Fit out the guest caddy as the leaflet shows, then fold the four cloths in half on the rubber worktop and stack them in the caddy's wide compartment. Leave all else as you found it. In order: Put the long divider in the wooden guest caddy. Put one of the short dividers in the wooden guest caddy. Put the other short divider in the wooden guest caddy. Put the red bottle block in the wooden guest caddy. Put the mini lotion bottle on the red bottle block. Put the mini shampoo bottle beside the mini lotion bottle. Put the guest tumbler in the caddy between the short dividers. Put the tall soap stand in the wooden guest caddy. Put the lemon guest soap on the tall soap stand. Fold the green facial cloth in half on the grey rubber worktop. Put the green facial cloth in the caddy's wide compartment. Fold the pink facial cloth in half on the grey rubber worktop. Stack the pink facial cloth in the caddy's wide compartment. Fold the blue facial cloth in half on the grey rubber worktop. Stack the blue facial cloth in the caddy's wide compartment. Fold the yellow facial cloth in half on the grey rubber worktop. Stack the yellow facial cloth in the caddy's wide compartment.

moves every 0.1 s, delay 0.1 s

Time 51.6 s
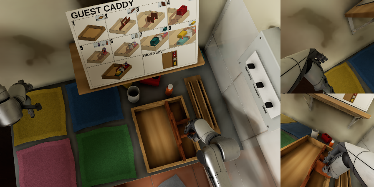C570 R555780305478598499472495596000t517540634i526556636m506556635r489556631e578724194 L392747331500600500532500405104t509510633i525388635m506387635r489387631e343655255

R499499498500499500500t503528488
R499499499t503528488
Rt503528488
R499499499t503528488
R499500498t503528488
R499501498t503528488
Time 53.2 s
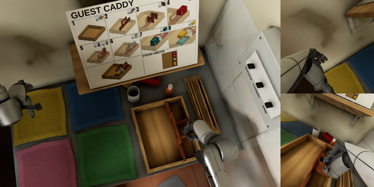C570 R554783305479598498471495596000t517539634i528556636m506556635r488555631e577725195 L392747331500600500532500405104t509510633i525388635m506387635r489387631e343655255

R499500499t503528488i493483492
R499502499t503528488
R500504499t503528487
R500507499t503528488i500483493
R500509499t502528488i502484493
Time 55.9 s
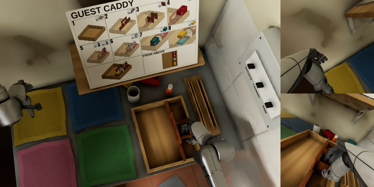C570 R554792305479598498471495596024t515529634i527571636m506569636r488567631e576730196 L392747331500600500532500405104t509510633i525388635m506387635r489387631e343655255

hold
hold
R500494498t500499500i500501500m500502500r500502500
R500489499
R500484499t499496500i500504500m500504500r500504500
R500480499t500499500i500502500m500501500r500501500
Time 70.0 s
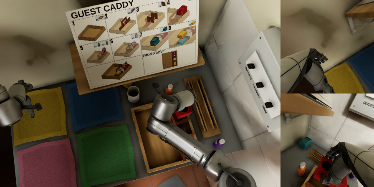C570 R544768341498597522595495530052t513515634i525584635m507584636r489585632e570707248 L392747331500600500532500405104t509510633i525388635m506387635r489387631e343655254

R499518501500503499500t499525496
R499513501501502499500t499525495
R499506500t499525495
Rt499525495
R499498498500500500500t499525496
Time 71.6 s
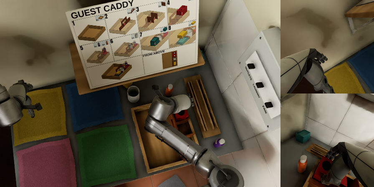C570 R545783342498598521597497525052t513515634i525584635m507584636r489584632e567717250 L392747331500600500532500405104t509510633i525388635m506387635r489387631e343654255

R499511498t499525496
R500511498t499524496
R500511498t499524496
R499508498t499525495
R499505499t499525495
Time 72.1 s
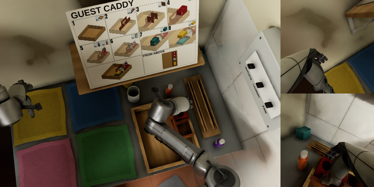C570 R545790342498598521597497525052t513515634i525584635m507584636r489584632e566722250 L392747331500600500532500405104t509510633i525388635m506387635r489387631e343654255

Rt499524496
Rt499524496
Rt499524496
Rt499524496
Rt499518498i500490499m500494499r500498500
Rt499506500i500497500m500498500r500499500
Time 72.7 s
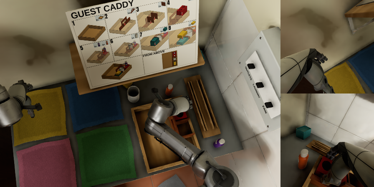C570 R545791342498598521597497525052t513515634i525584635m507584635r489584632e566723250 L392747331500600500532500405104t509510633i525388635m506387635r489387631e343654255

Rt500499500i500501500m500501500r500501500
hold
Ri500501500m500501500r500501500
Rt500499500i500501500m500501500r500501500
Rt499497500i500503500m500504500r500504500
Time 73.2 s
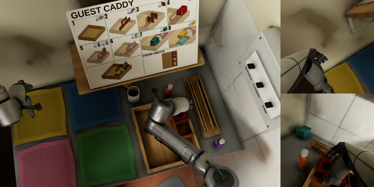C570 R545791342497598521597497525055t513514634i525586635m507585635r489586632e566723250 L392747331500600500532500405104t509510633i525388635m506387635r489387631e343655255

Rt499493500i500507500m500508500r500509500
Rt499491500i500507500m500510500r500510500
Rt498490500m499509500r500506500
R499502498m499504500r500501500
Rt498490499m500499500
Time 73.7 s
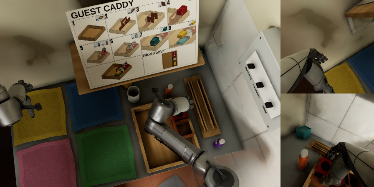C570 R545791342497598521597497525066t512512634i525593635m506596635r489596632e566723250 L392747331500600500532500405104t509510633i525388635m506387635r489387631e343654255

Rt498490499
Rt498489499
Rt498488499m500499500
hold
Rt498490500
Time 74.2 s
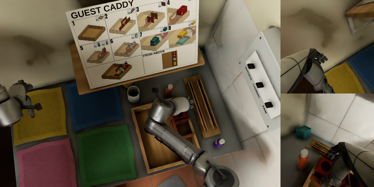C570 R545791342497598521597497525072t511506633i525594635m507594635r489595632e566723250 L392747331500600500532500405104t509510633i525388635m506387635r489387631e343654255

Rt500501501m500499500
Rt501507501
Rt501508500
Rt501507500m500498500
R500499499t500502500m500499500r500499500
R500494500t500503500m500499500
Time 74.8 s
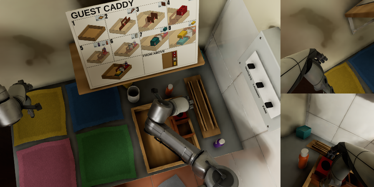C570 R544792342498598521597497525072t511506634i525594635m507595635r489595632e565723250 L392747331500600500532500405104t509510633i525388635m506387635r489387631e343654255

R499487500t500506500i500497500m500499500r500496500
R499480500t501513500i500493500m500497500r500499500e501489504
R500474500500499500500t501515500i499491500m500495500r500497500e503483503
R505472498500497501500t500501500i500499500m500497500
R511473496501495501500t500501500i500499500r500496500
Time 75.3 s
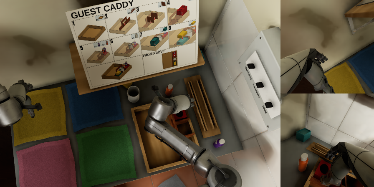C570 R545785343498598521597497526057t513517634i525587635m507592635r489592632e567718250 L392747331500600500532500405104t509510633i525388635m506387635r489387631e343654255

R516476495501494501500t499496500m500496500r500496500
R518480494500495501500t500501500i500498500m500498500r500499500
R519483493500496501500i500497500m500495500r500497500
R519486493500496501500t500504500m500499500r500495500
R521488492499496500500t501511499i500494499m500497499
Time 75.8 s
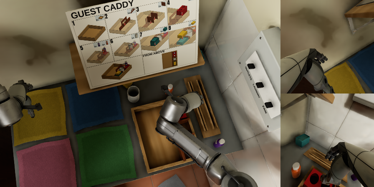C570 R553773340494597521594499534054t513516634i525586635m507588635r489588632e572701243 L392747331500600500532500405104t509510633i525388635m506387635r489387631e343654255

R523490491499497500500t500501500i500498500m500498500r500498500
R525491489499497500500t500501500i500497500m500495500r500497500
R526492489500497500500t500499501i500498501r500497500
R522495490500498500500t499500500i500499500m499500500
R515497492499499500500t500508499i500496499m500499499
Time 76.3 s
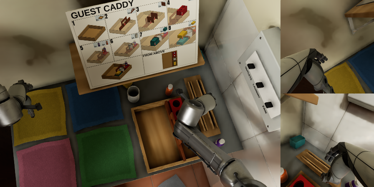C570 R566769336492598520591500541044t514521634i525581635m507582635r489582632e573682238 L392747331500600500532500405104t509510633i525388635m506387635r489387631e343654255

R508497495t500501500i500499500m500499500
Rt500503500i500498500
Rt499497501i500501501m500498501
Ri500501500
Rm500499500
Rt500499500
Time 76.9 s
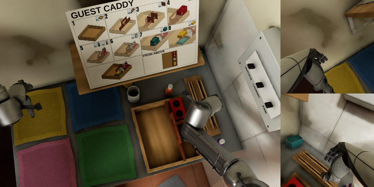C570 R570768334491598518591500542041t514523635i525579636m506580636r489581632e572676238 L392747331500600500532500405104t509510633i525388635m506387635r489387631e343654255

R500498497
hold
R500498497
hold
hold
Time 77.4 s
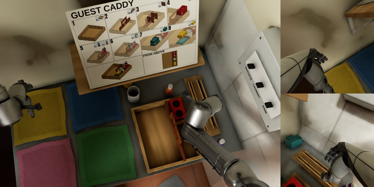C570 R570768334491598518591500542042t514522634i525580635m506580635r489581632e572675238 L392747331500600500532500405104t509510633i525388635m506387635r489387631e343654255

hold
R499499497500499500500
R496501497499497501500
R491505497498494501500
R485510497496490502500e508527495
R481513495495486503500e511537490
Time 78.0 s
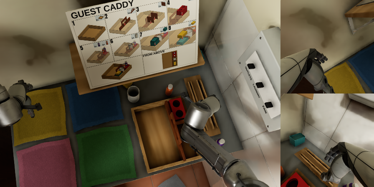C570 R567770334489598515588502548042t514522634i525580635m506580635r489581632e572676238 L392747331500600500532500405104t509510633i525388635m506387635r489387631e343654255

R481513493495484503500e511541487
R483512491495481503500e511545482
R488510488496479503500e510550478
R496506485498479502500e508549471
R506503481499480500500e505549467
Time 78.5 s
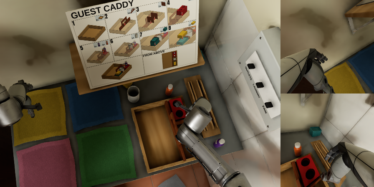C570 R559777329481598501566512574042t514522634i525580635m506580635r489581632e578697229 L392747331500600500532500405104t509510633i525388635m506387635r489387631e343654255

R517500477501481498500e502547463
R527498473502483497500e499544459
R534496468503485495500e496539459
R539495465503487494500e494532458
R541494463502489493500e493525461
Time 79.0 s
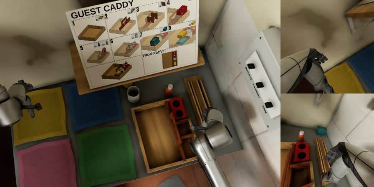C570 R573777315487599498539507592042t514522634i525580635m506580635r489581632e579721206 L392747331500600500532500405104t509510633i525388635m506387635r489387631e343654255

R539495464502492492500e492520466
R533495467501494492500e492515472
R525496473501496494500e494510480
R516497482500498496500e496506488
R507498492
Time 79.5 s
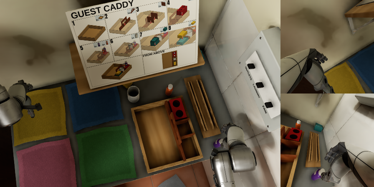C570 R592775297499600500528500596042t514522634i525580635m506580635r489581632e574732185 L392747331500600500532500405104t509510633i525388635m506387635r489387631e343655255

hold
hold
hold
hold
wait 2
R498499500
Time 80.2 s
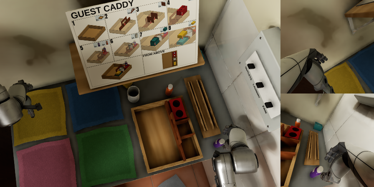C570 R592775297500600500528500596042t514522634i525580635m506580635r489581632e574732185 L392747331500600500532500405104t509510633i525388635m506387635r489387631e343655255

hold
hold
hold
R500501498i500499500m500499500r500499500
R499505498t500502500i500498500m500498500r500498500
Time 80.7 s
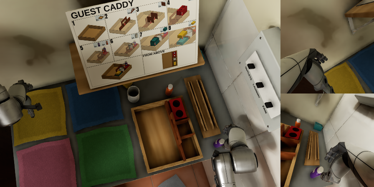C570 R592775297500600500528500596042t514522634i525580635m506580635r489581632e574732186 L392747331500600500532500405104t509510633i525388635m506387635r489387631e343655255

R499509499t500504499m500499500
R499511499t501509498i500496499m500498499r500497500
R499512499t500501500i501500500m500499500
R499512499t500504500i500498500m500498500r500497500
R499512499t499497501i500501501m500500501
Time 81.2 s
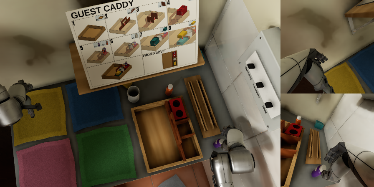C570 R592782298500600500528500596034t515527634i525577635m506577635r489577632e572736186 L392747331500600500532500405104t509510633i525388635m506387635r489387631e343655255

R499511498t499500500
R499509498t500505499i500496499m500498499
R499506499t500501500i500498500m500498500
R500502499t500502500i500497500
R500500499t499497500i500500501m500499500
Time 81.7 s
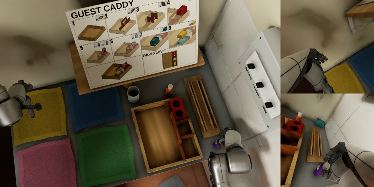C570 R592787297500600500528500596030t515529634i525575635m506576635r489576632e571738186 L392747331500600500532500405104t509510633i525388635m506387635r489387631e343655255

Rt500498500m500499500
hold
Rt500501500i500497499m500499500r500497500
Rt501504500i500493499m500495500r500494500
Rt501508501m500492500r500491500
Rt502510501m500489500r500494500
